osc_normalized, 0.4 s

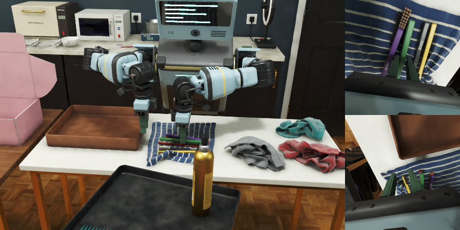R 584 -165 904, 1 1 -100, -100 0 -1, 31. L 527 -25 834, 1 1 -100, 100 -5 1, 18. Base. Camera 1674 38 1477, -90 -8 -43, -9 100 1

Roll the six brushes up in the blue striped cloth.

[0.000, 0.000, 0.000, 0.000, 0.000, 0.000, 0.44, 0.000, 0.000, 0.037, 0.000, 0.000, 0.000, 0.67, 0.000, 0.000, 0.000]
